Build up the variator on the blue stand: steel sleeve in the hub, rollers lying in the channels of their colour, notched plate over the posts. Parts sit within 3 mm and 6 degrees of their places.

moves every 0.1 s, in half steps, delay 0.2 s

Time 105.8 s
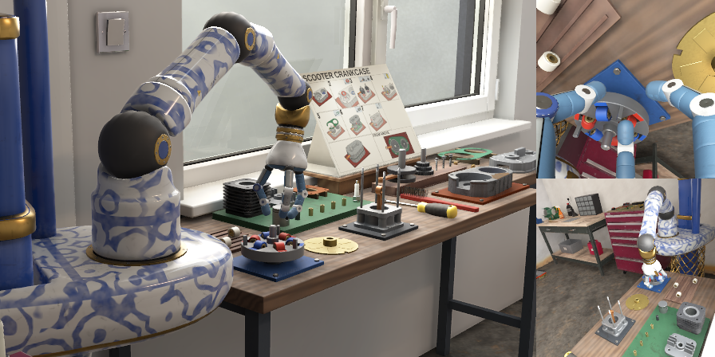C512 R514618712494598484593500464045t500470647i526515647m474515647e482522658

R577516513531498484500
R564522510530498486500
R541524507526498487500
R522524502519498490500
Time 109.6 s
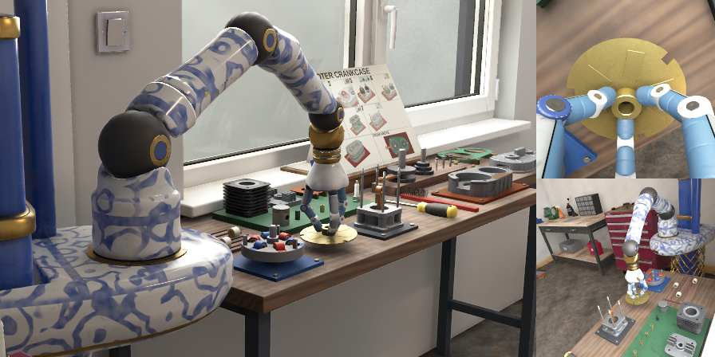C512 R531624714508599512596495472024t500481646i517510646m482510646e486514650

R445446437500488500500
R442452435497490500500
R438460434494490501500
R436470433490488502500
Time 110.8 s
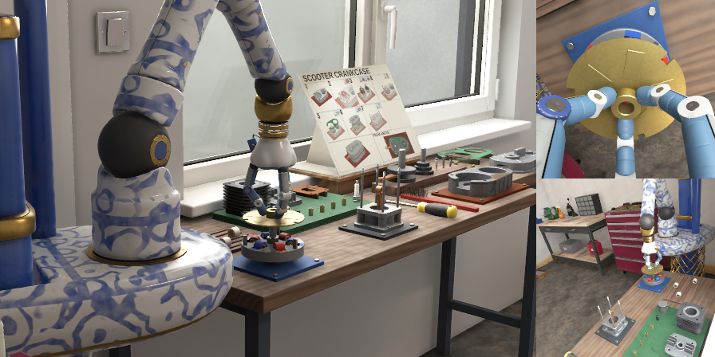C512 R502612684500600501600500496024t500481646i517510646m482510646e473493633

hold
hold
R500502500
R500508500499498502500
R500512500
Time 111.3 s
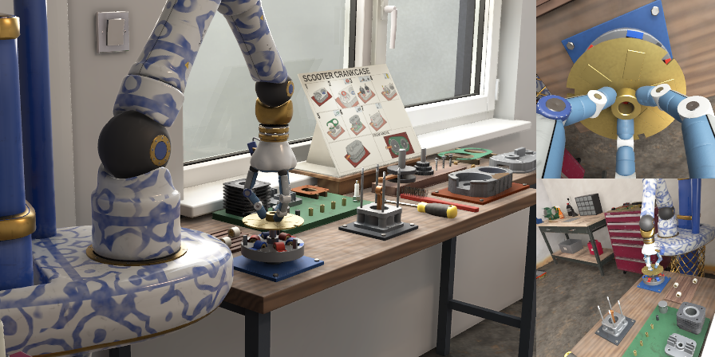C512 R502613684500600500600500496024t500481646i517510646m482510646e473493633

R500512500
R500512500
R500516500
R501518498
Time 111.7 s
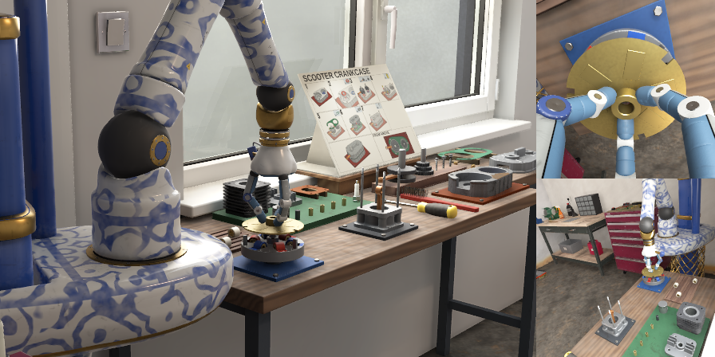C512 R502615684500600500600500497024t500481646i517510646m482510646e475494635

R500516500
R500512500
R500508500
R500504497
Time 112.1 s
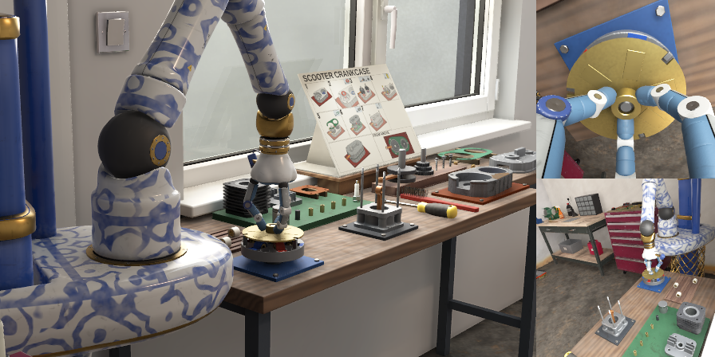C512 R502619684500600500600500497024t500481646i517510646m482510646e476496637

hold
hold
R500502500t500512494i483491491m516490491
Rt500504499i494497498m506497498
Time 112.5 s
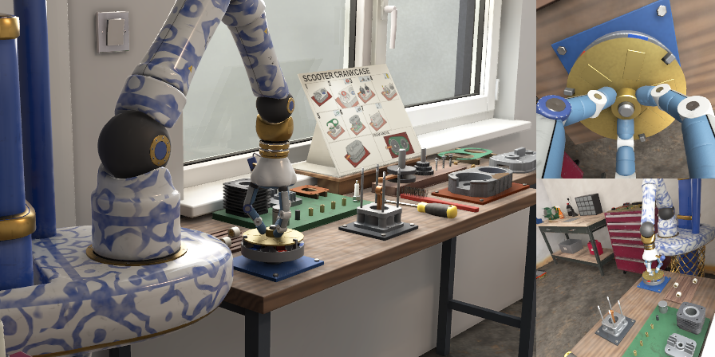C512 R502620684500600500600500497024t500481646i517510647m481510646e476497637

R500498500t500499500i501500500m500501500
R500490500t500499500i501501500m499501500
R500472497t500498500i501501500m499501500
R497450495503500500500t500498499i501501499m499501499e491474467
R490434484509500495500t500494500i505503500m495502500
R484426472516500490500t500489500i510505500m491505500
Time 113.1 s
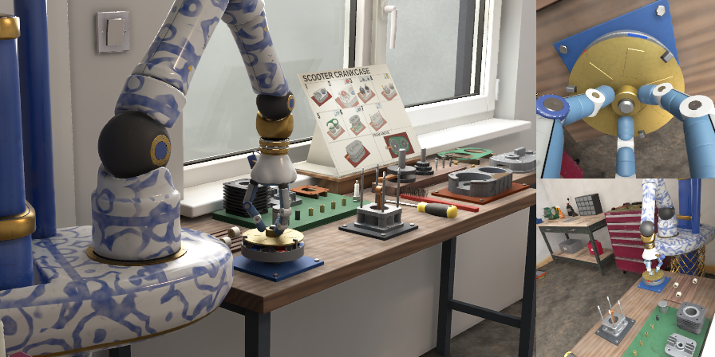C512 R502616684500600500600500497028t500479647i519511647m480512647e475494634

R479426465524500486500i509505500m493504500
R479434465528500484500
R486452473524500486500
R491470482517500488500t500499500
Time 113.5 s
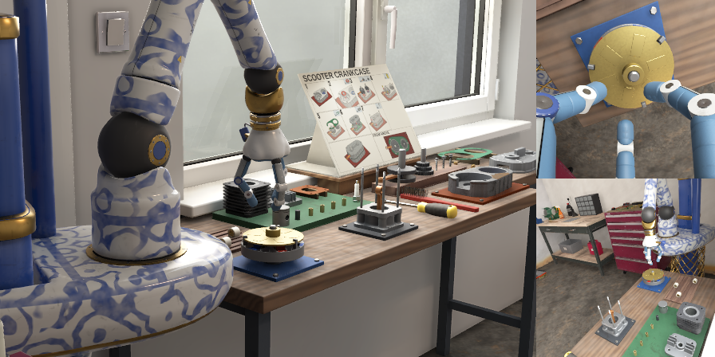C512 R499601678508599515600492497047t500468647i527516647m473516646e463482616

R496488492
hold
hold
R500500500500500500500
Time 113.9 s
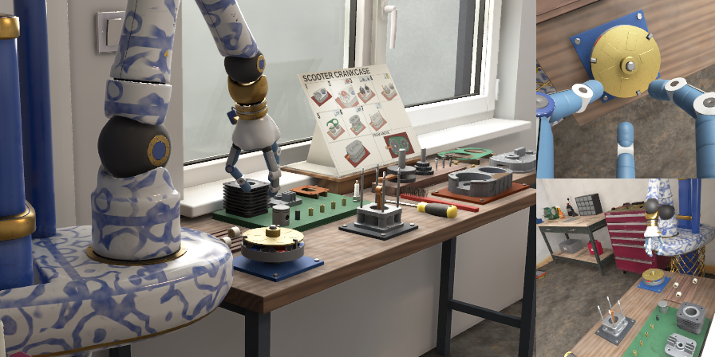C512 R497595675515596525599486496050t500467647i529517647m472516646e458479609

hold
hold
hold
hold
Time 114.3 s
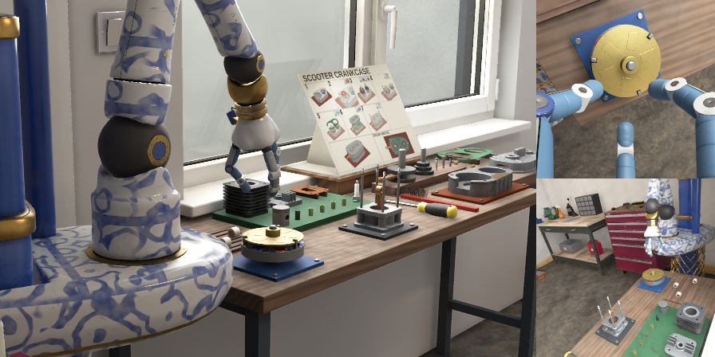C512 R497595675515596525599486496050t500467647i529517647m472516646e458479609

hold
hold
hold
hold
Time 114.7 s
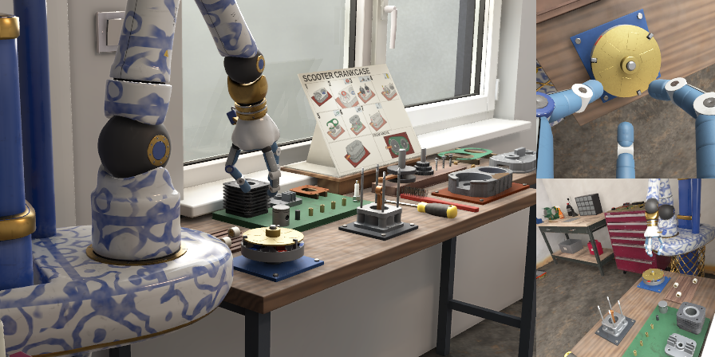C512 R497595675515596525599486496050t500467647i529517647m472516646e458479609

hold
hold
hold
hold
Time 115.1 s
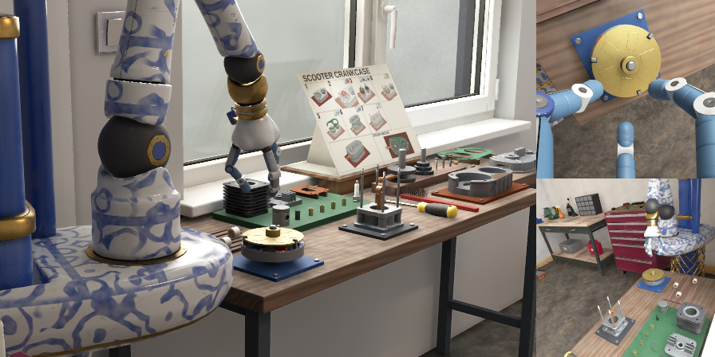C512 R497595675515596525599486496050t500467647i529517647m472516646e458479609

done
